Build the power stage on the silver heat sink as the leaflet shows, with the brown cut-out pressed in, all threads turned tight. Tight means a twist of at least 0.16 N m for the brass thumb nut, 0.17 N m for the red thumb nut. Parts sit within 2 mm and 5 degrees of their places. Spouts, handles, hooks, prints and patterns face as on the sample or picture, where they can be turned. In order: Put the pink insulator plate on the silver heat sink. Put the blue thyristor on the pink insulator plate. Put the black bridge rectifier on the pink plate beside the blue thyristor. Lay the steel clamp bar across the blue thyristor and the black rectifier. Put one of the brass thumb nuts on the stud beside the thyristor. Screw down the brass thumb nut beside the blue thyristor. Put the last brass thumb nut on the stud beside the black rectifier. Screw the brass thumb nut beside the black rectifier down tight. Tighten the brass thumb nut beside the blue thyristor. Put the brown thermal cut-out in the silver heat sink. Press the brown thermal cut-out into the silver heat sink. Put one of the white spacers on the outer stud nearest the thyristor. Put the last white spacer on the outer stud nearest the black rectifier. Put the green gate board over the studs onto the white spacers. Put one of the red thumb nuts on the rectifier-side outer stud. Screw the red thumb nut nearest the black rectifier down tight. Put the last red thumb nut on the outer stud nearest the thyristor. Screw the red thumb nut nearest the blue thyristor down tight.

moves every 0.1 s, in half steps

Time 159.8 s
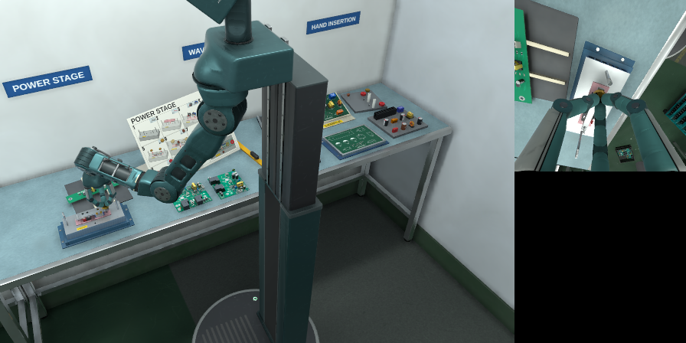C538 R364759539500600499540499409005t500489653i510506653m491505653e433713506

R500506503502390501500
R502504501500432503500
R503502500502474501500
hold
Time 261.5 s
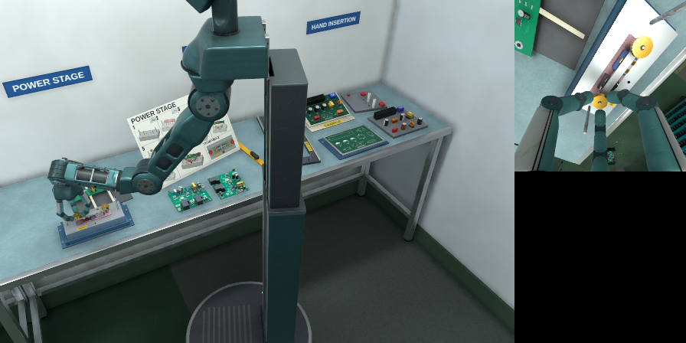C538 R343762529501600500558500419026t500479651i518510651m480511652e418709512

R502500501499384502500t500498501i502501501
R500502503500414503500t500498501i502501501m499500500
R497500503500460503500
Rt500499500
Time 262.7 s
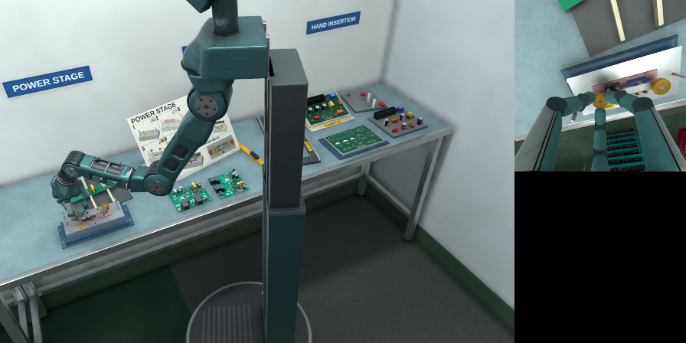C538 R342762529500600500594501466019t500483652i515508652m484509652e424713515

Rt500515491i482489488m519489488
Rt500514493i484491491m518490490
R501502498501520498500t500508496i491495495m511493494
R501506498501550498500t500502499i493496496m508496496
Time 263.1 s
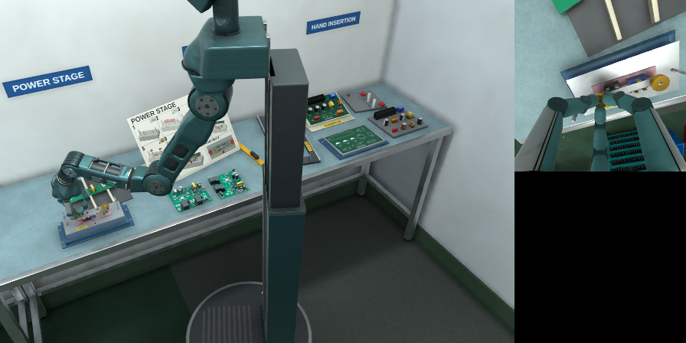C538 R343761529500600501590501457011t500488649i512507650m487508650e424713515

R500506500500572500500t500503499i492495496m508495496
R500506500500578500500t500504498i491495495m509495495
R500506500500580500500t500505498i490494495m511494495
R500506500500580500500i489494494m512493494
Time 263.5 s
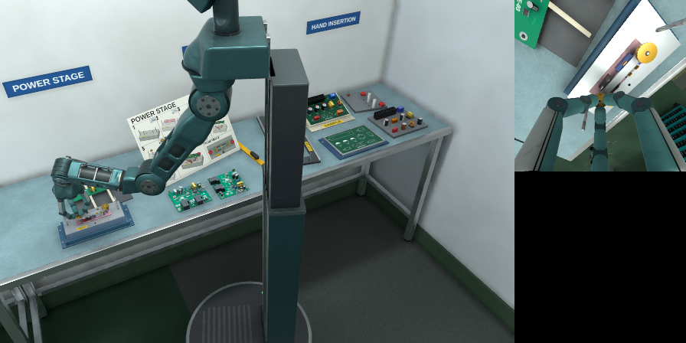C538 R343761529499600500553501415011t500488649i512507650m487508650e419710512

R500506500500560500500t500506497i488493493m513493493
R499506502501528498500t500507496i487492492m514492492
hold
R499506502500502500500t500509495i485491490m515491490
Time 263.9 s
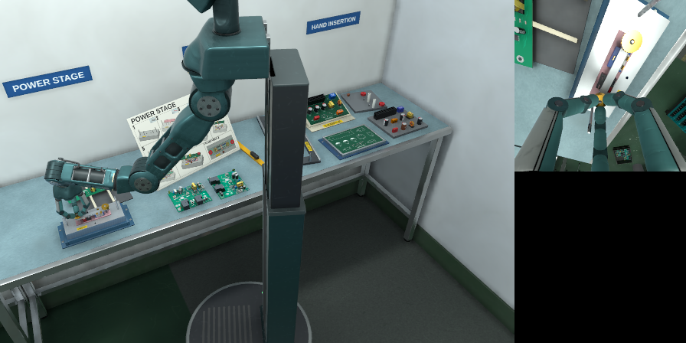C538 R343761529500600501536501407011t500488649i512507650m487508650e415707511

Ri484491490m516491490
Rt500510494i483490489m517490489
Rt500508496i486492491m515492491
Rt500499500i495497497m505497497
Rt500491502i506503501m496503501
Rt500488503i509505502m492504502
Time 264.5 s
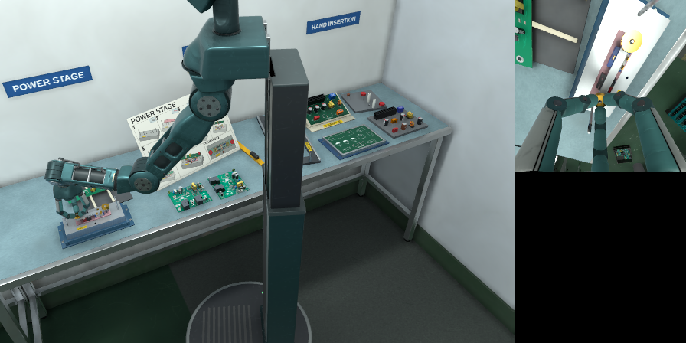C538 R343762529499600501535501406015t500484650i513508650m486508650e415707511

Rt500486504i510506503m491505503
Rt500493502m491505503
R500498500500470500500t500499500i502501501m497502501
R501496498498422499500m500500499
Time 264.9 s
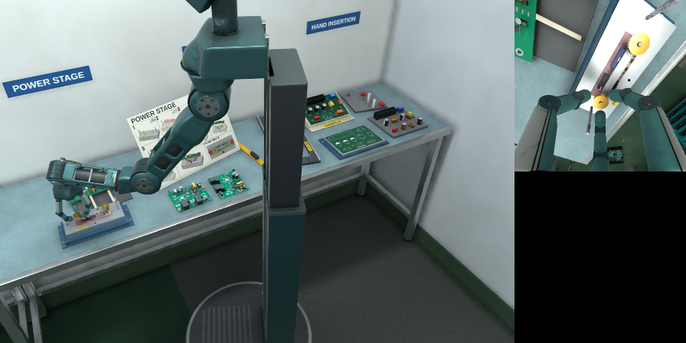C538 R343762529500600500550500413034t500475653i521512653m478513653e416708511

R503498500498392499500m502499500
R502500501500386500500m501499500
R500502503502414501500
R497502503502460501500
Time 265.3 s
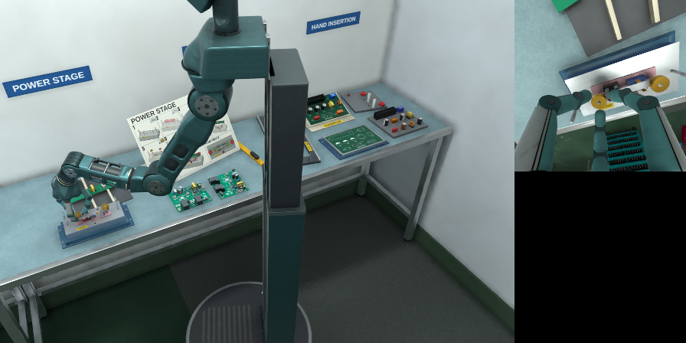C538 R343762529500600501594500465032t500476652i521512653m479512653e424713515

R497500500
hold
R501500498499500502500i499499500m501499500
R502500501t500505500i495497500m505497500
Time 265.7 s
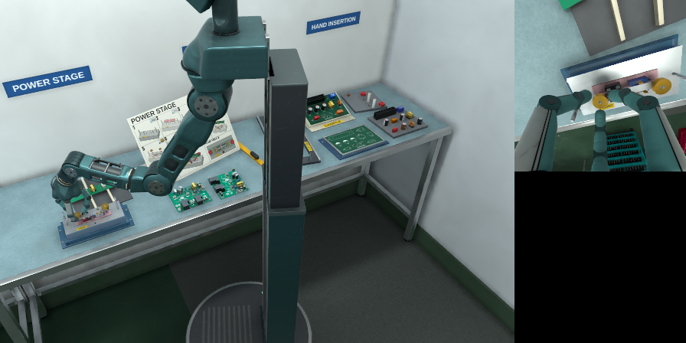C538 R342762529500600501594500467032t500476652i521512653m479512653e424713515

R502500501500500500500
Rt500505501i495497500m505497500
Rt500505500i495497499m501499499
Rt500501500i498499499m503498499
Rt500508496i489494494m512493494
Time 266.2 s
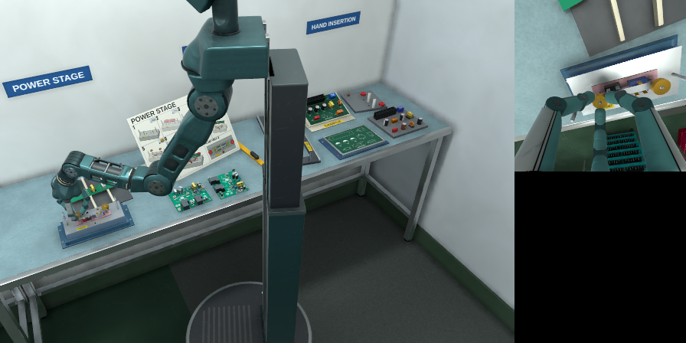C538 R343762529500600501594501467020t500482653i515508652m484509653e424713515

Rt500514492i482490489m520488488
Rt500515492i482490489m520488488
R500502500500520500500t500512494i485492491m518490490
R500502500500552500500t500506497i491495496m512493494
R500504500500572500500t500501499i497498499m506496497
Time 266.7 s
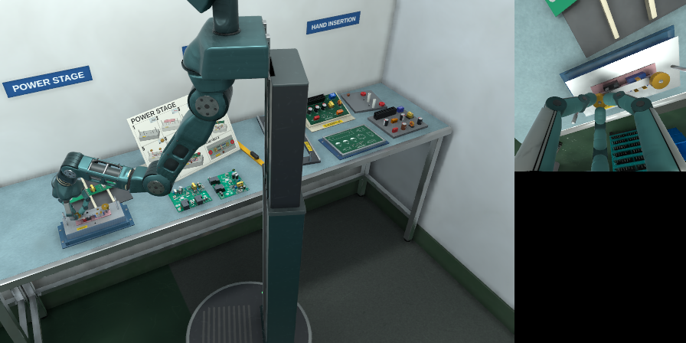C538 R343762529500600501587501451013t500486650i511507650m485509652e423713514

R500504500500578500500i497498499
R497506500500580500500t500499501
R496506502501580498500t500501500i497498498m506497497
R497508503501558498500i496498497m506496497
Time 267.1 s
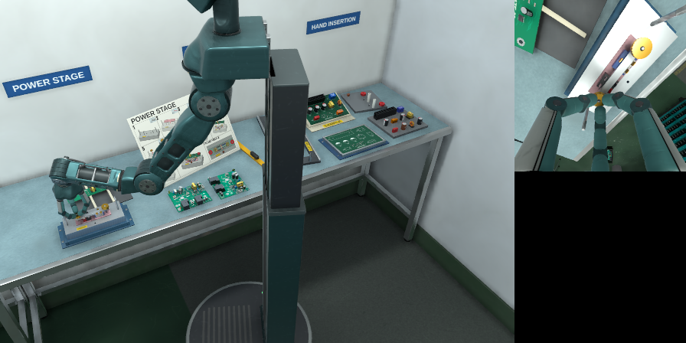C538 R343761529500600500546500411011t500486650i511506650m488507650e417708511

R499508504501528498500t500503499i494497497m507496497
Ri493496496m508495496
Rt500504499i491495496m509495496
Rt500505498i491495495m510494495
Rt500503498i493496496m508495496
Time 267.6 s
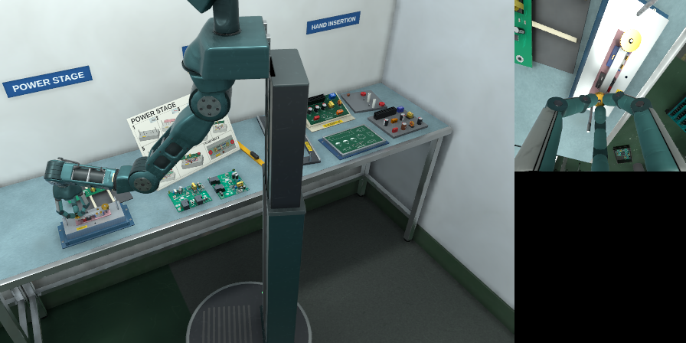C538 R343761529500600500535500406011t500487650i511507650m488507650e415707511

R500508503t500497500i500500499m501499499
Rt500491502i507504501m494504501
Rt500490503i509505502m492505502
Rt500490503i509505503m490506503
Rt500496501m491505503
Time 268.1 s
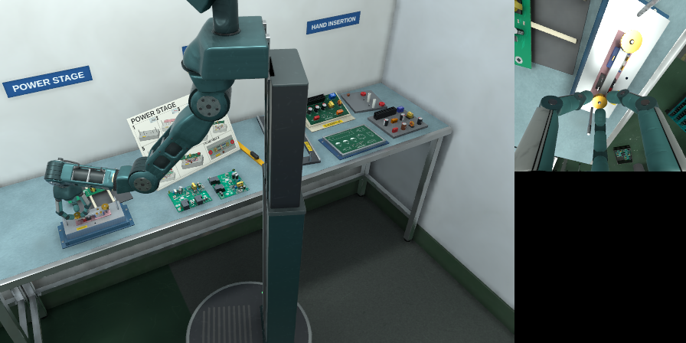C538 R343762529500600500535500406028t500477652i519511652m481511652e415707511

R500500500500470500500t500499500m496502501
R501498498500422500500m500500501
R503500500500392500500m502499500
R500502500499384502500
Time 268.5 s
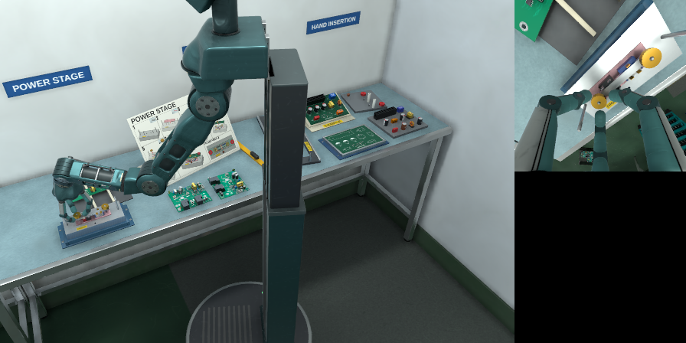C538 R343762529501600501574500433033t500476652i521512653m478513653e421711513

R497502503499414502500
R497502503502460501500
hold
hold
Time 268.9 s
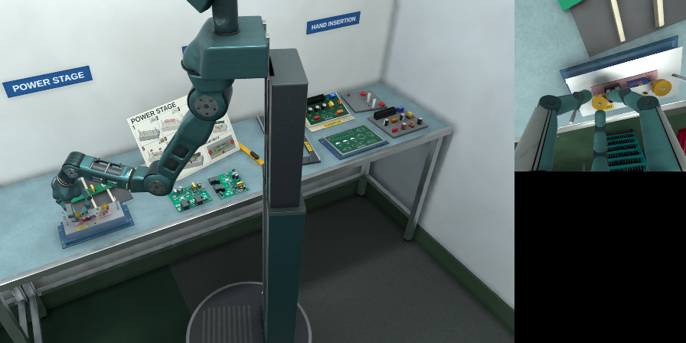C538 R342763529500600501594500467032t500476652i521512653m479512653e424713515

Ri499499500
Rt500505500i495497500m505497500
hold
Rt500505500i498499500m505497500
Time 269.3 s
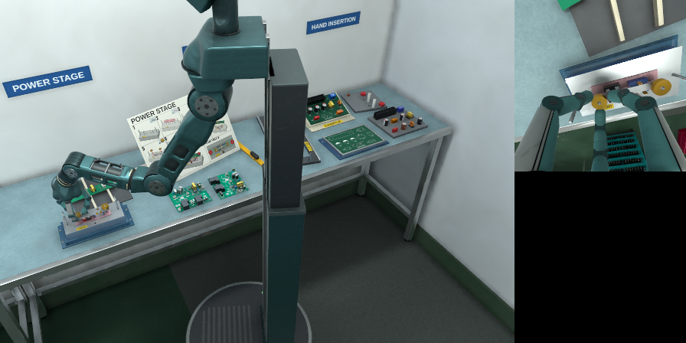C538 R343763529500600501594501467027t500478652i519511653m481511653e424713515

Rt500501500i497499499
Rt500511495i484491492m514492492
Rt500518491i475485485m522487486
R500500500500520500500t500519490i475485484m523487485
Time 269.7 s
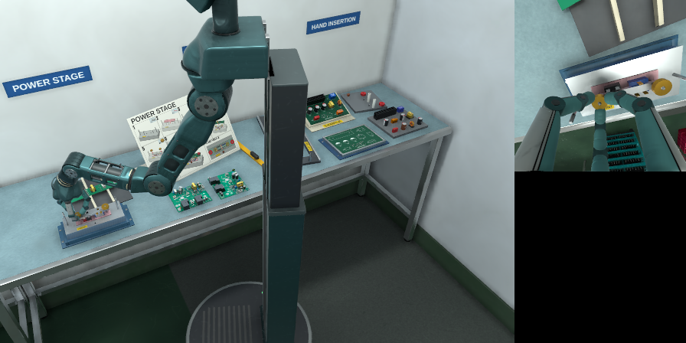C538 R343763529500600501594500465018t500482652i514508651m485509652e424713515

R500500500499552502500i480489488
R500500500499572502500t500517491
R498498499500578500500t500518491i479488487m524486484
R498498499501578498500t500520489i477487484m527484481
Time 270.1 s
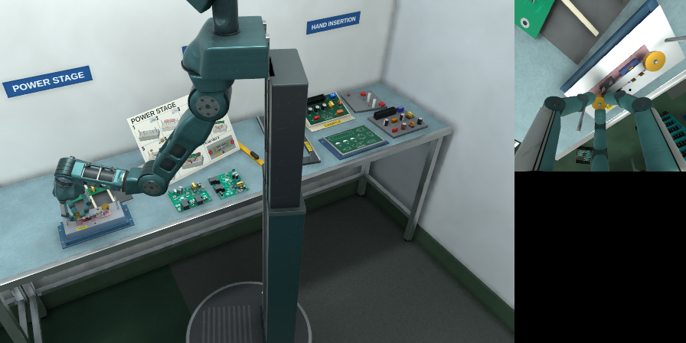C538 R343763529500600500564500423018t500482651i514508651m485509652e421711513

R498498499500578500500t500522487i474485481m529482478
R499498502502560501500t500523486i473484479m531482476
R499498502502528501500
Rm531481476
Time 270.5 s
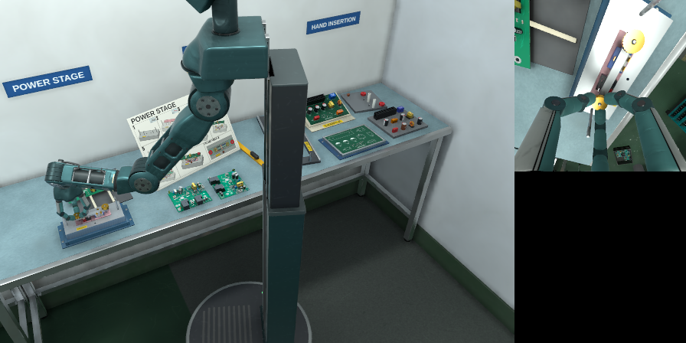C538 R343763529500600501535501406017t500483651i513508651m485509652e415707511

hold
Rt500521488i474485482m529482478
Rt500511495i487492492m515491491
Rt500499500i499500500m501500500
Ri501500500m499500500
Rt500499500i501500500m499500500
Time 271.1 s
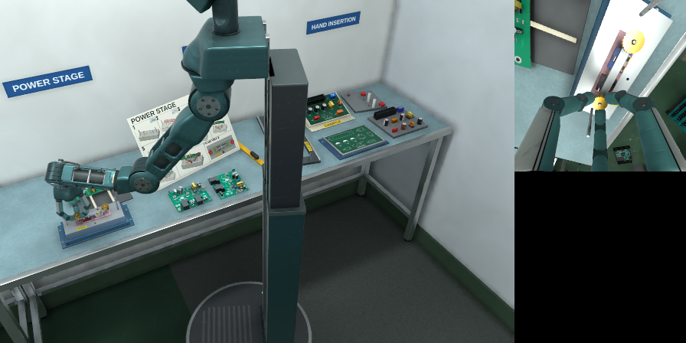C538 R343763529500600501535501406021t500481651i515509652m483510653e415707511

Rt500498499i501501499m499501499
Ri501501499
Rt500499500m499501499
hold
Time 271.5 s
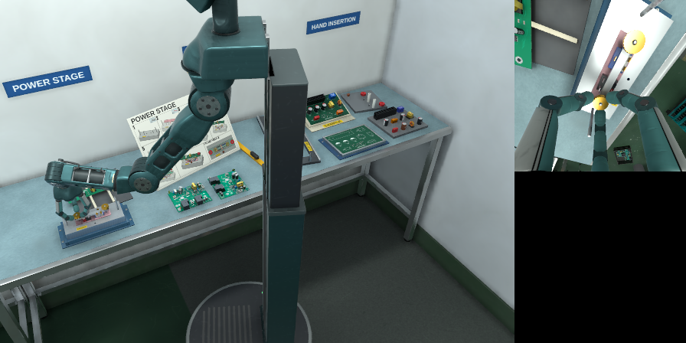C538 R342763529500600501535501406025t500480651i517510651m481511652e415707511

R501500498498470499500
R501498498498424499500
R503498500498394499500i501500500
R502500501500384500500
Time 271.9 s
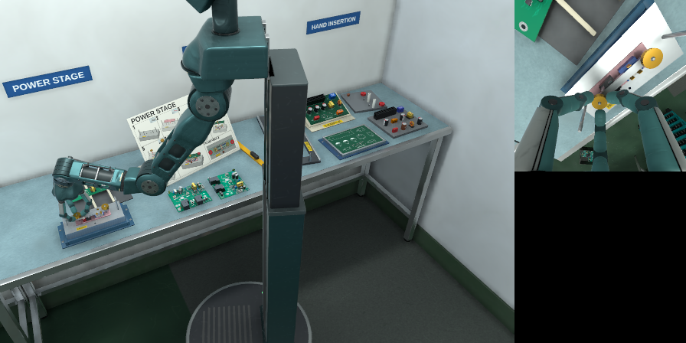C538 R343762529501600500574499433025t500480651i517510651m481511652e421711513

R500502503502412501500
R499502502500460503500
hold
R500500500500500500500t500498501i502501501m499501501
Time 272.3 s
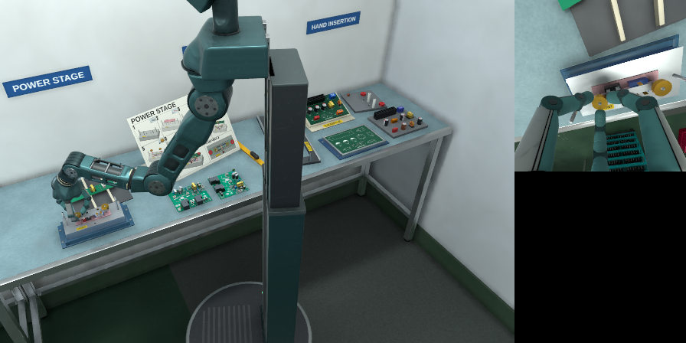C538 R342763529500600501594501466026t500480651i518510651m481511652e424713515

hold
Rt500498501i502501501
Rt500504501i497499501m504498500
hold
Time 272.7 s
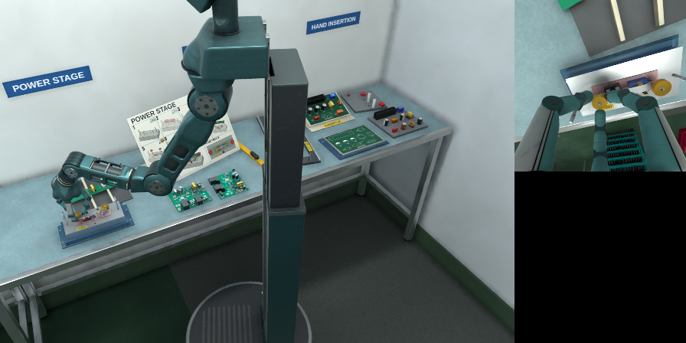C538 R342763529500600501594501466025t500480653i518510652m481511653e424713515

Rt500505500i496498500m505497500
Rt500501500i495497500m505497500
Rt500507497i492496496m508495496
Rt500517491i482489488m519489487
Rt500524486i475485481m527484480
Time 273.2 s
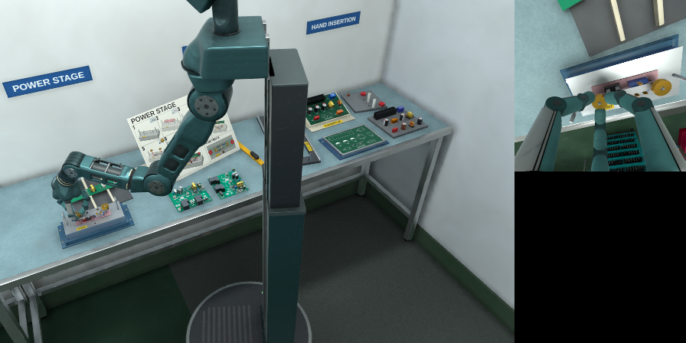C538 R342763529500600501594501466018t500482652i514508652m484509652e424713515

Rt500516492i483490490m519489488
R501500498500520500500
R501500498500550500500t500516492i482490489m521487487
R501500498500570500500t500517491m522487486
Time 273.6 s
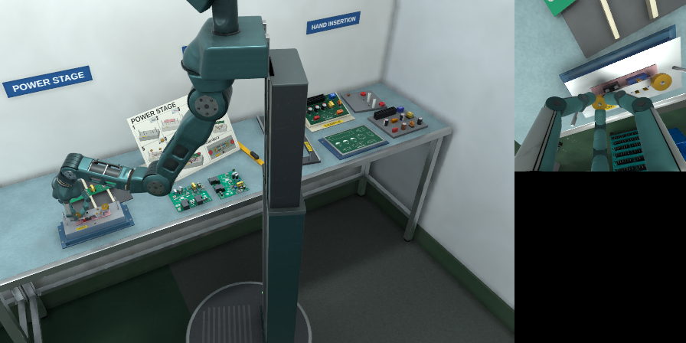C538 R343763529500600501587500451018t500483652i514508651m484509652e423713514

R501500498500578500500t500519490i479488486m524485484
R500500497500580500500t500521488i476486483m527484481
R498500499500580500500t500523487i474485481m529483479
R498500499502560501500
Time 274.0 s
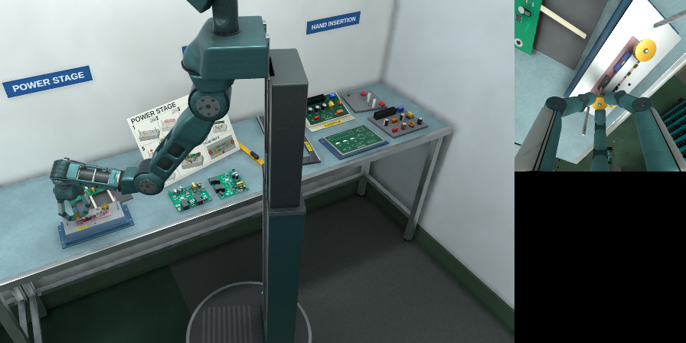C538 R343763529500600500546500411017t500484652i514508651m484509652e417708512

R500498500503528500500
Rm529482479
R499500502
hold
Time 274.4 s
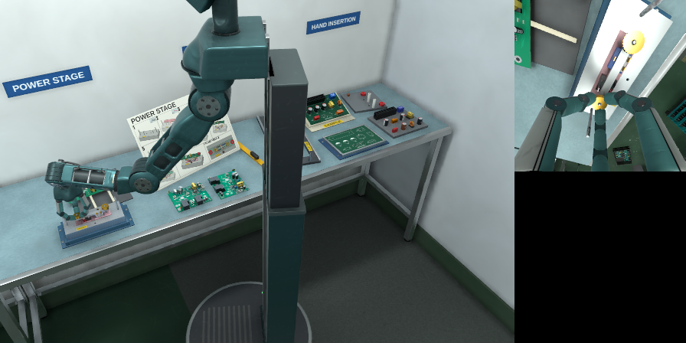C538 R343763529500600501536501407017t500483652i514508651m484509652e415707511

Ri475486482m528483480
Rt500511495i487493493m514491492
Rt500499500i500500501m501500500
Ri501500500m499500500
Rt500499500i501501500m499501500
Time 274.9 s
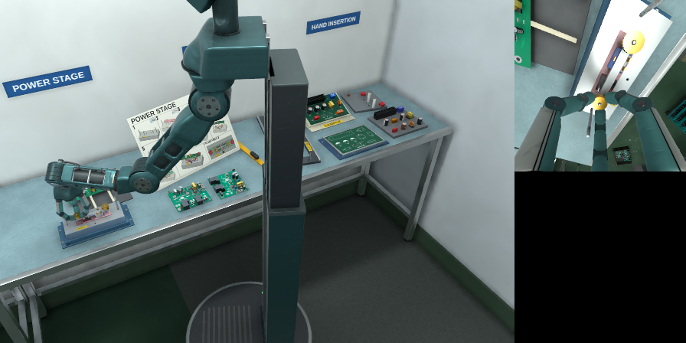C538 R343763529500600501536501407021t500481652i515509652m482510652e415707511

Rt500499499i501501499m499501499
Rt500497499i502501499m498501499
Rt500497500
Ri502501500m498501500
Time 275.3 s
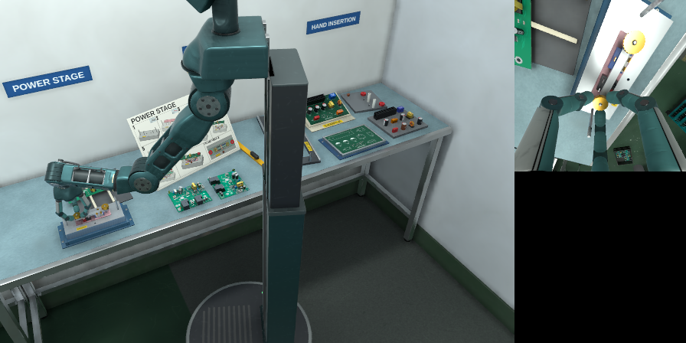C538 R343763529500600501535501406026t500479651i517510651m480511652e415707511

R501498498498470499500m500500501
R501496498498424499500t500499501i502501501m500500501
R502498501498394499500t500498501i502501501
R502500501500388500500
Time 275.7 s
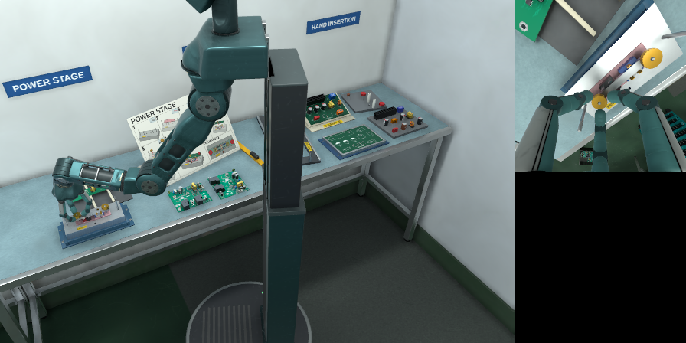C538 R343762529501600500574499433029t500477653i519511652m480512653e421711513

R500502503500414503500t500499500
R499502502500456503500
hold
hold
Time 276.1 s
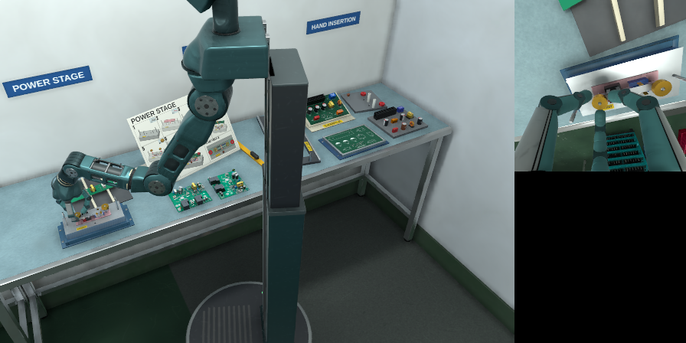C538 R342763529499600501594501467030t500476653i520511652m480512653e425713515

hold
Rt500505500i496498500m505497500
hold
Rt500505500i496498500m505497500
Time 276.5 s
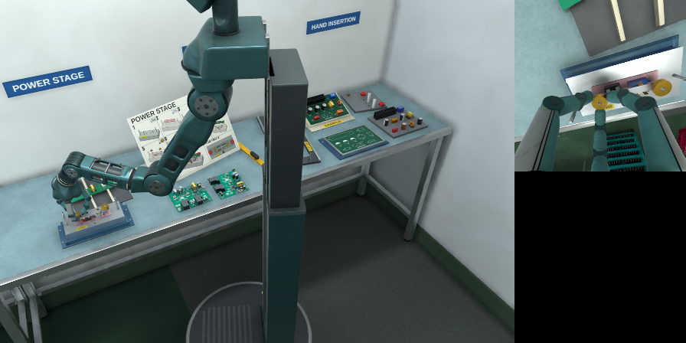C538 R343763529499600501594501467024t500480653i517510652m483510653e425713515

Rt500505500i496498500m501500500
Rt500505497i495497497m507496496
Rt500514493i483490490m519489489
Rt500516492i481489488m522487487
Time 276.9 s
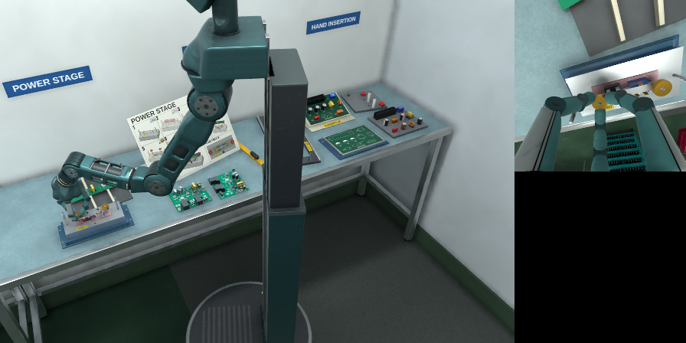C538 R343763529500600501594501467019t500482652i515508651m484509652e425713515

Rt500516492m522488487
R500498500500518500500i481489488
R500500500500548500500
R500500500500570500500
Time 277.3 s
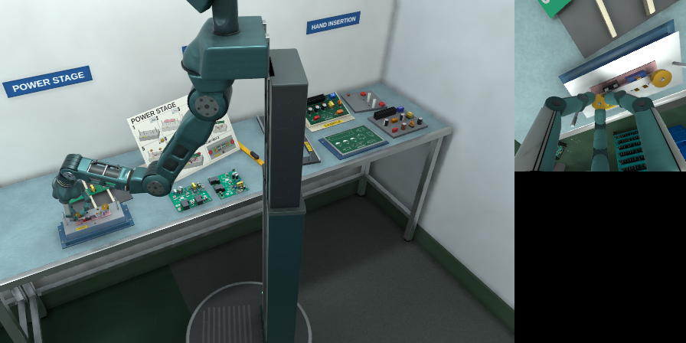C538 R343763529500600500584500446018t500482652i514508651m485509652e424713514

R500500500500578500500t500519490i479488487m524486484
R499500502500580500500t500522487i477487484m527484481
R500500503500580500500t500525486i474485482m529483479
R500498503500562500500
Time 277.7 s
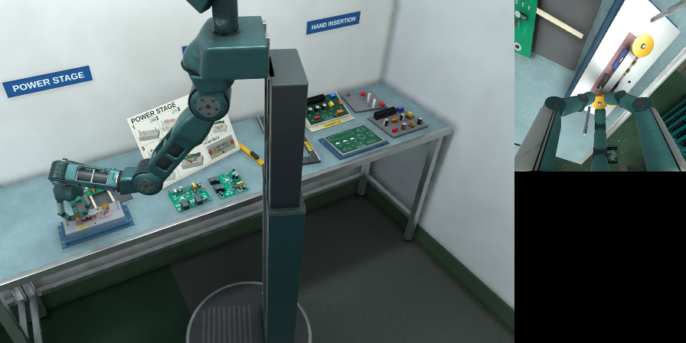C538 R343763529500600500543500410017t500482652i514508651m485509652e417709511

R500498503501532498500t500525486i473484481m530482478
Rm530482478
hold
R502498501500502500500t500523486i473484480m528483479
hold
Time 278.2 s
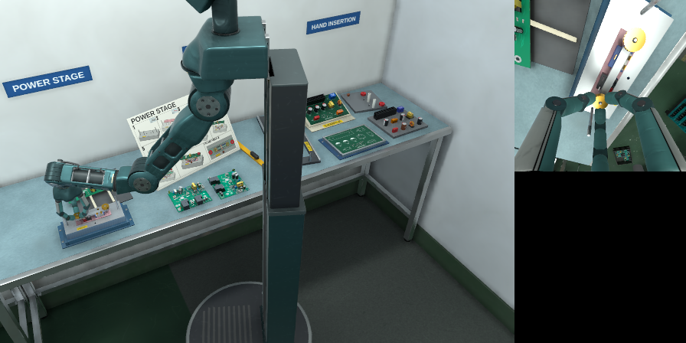C538 R342763529500600501536501407017t500483652i515508652m485508652e415707511

Rt500522487i474485481m528483480
Rt500512495i486492492m515491492
Rt500499500i499500500m501500500
Ri500500499m499500500
Rt500498500i501500500m499501500
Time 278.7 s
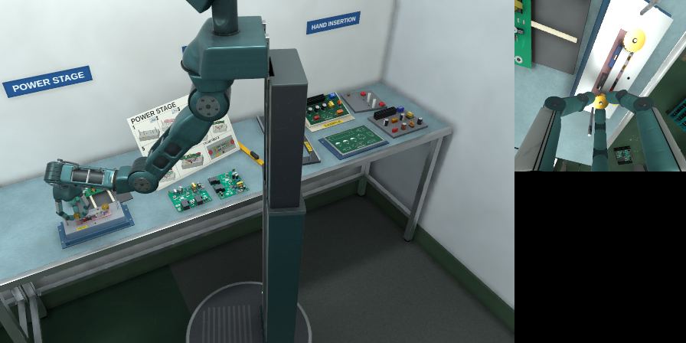C538 R342763529500600501535501406021t500482652i516509652m483510653e415707511

Rt500498500m499500499
Rt500497500i502501500m499501499
Rt500497500i502501500m498501499
Ri502501500
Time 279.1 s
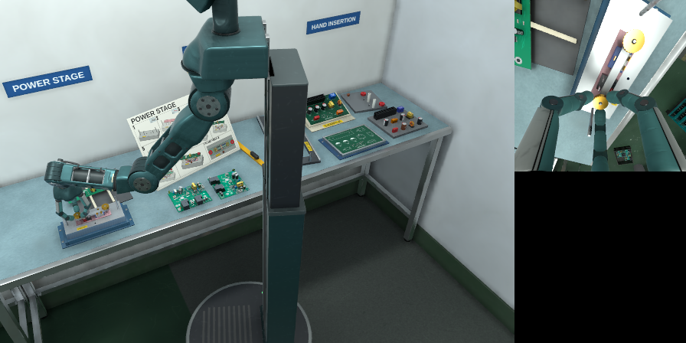C538 R343763529500600501535501406026t500478652i518510652m481511652e415707511

hold
Rt500499500i502501500
R500496500
R500486500m499501500
R507474504500504500500
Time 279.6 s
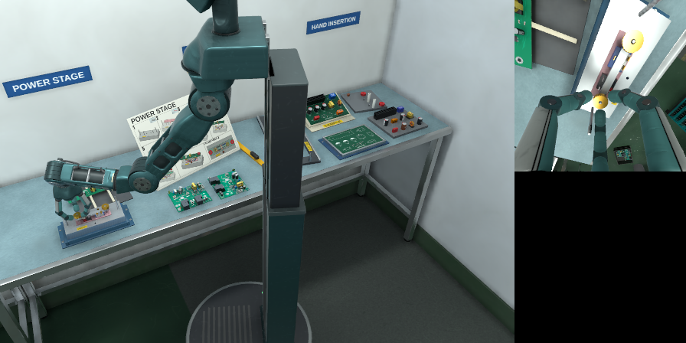C538 R343761529500600501535501406030t500477652i520512652m480511652e415707511

R521464510500510500500t500499500
R543468521500522500500
R570484536500538500500
R580500539500544500500
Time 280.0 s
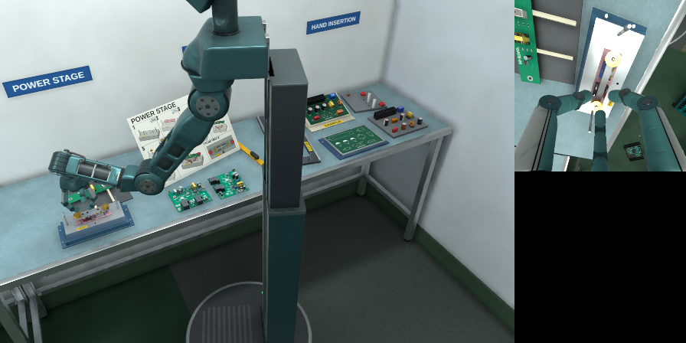C538 R349756532500600501523501403031t500476652i520512652m479512652e420710513

R574510537500542500500
R553516527500532500500
R531518516501520498500
R513514506500508497500
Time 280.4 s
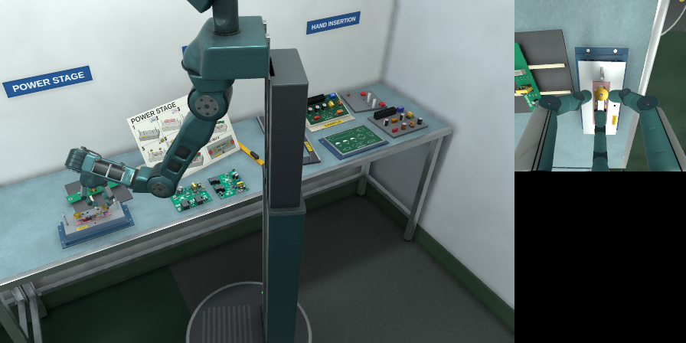C538 R363758540499600501495501400031t500476652i520512652m479512652e427715515

hold
R502502501500500500500
hold
hold
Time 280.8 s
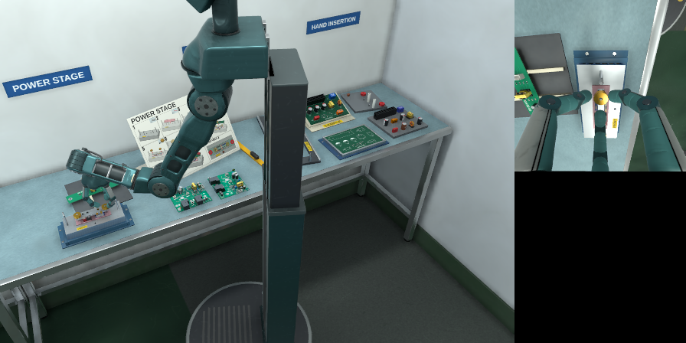C538 R364759540500600501494501400031t500476652i520512652m479512652e427715515

hold
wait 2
R498500499
R496500499
hold
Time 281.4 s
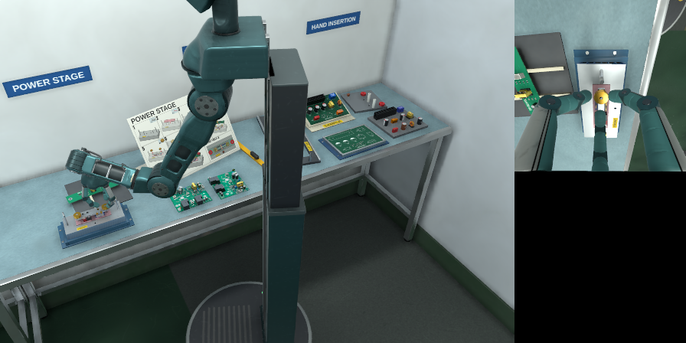C538 R364759540500600501494501400031t500476652i520512652m479512652e427715515

hold
hold
R501500498500496500500
R501500498500492500500
R500500500500486500500
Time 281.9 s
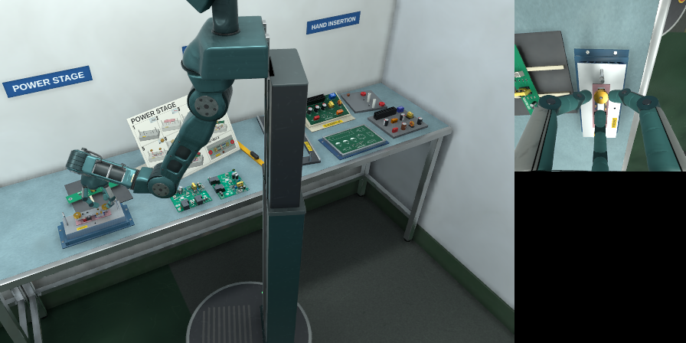C538 R364759540500600501497501400031t500476652i520512652m479512652e427715515

R500498500500478500500
R500498500500472500500
R502500501500468500500
R502502501500466500500
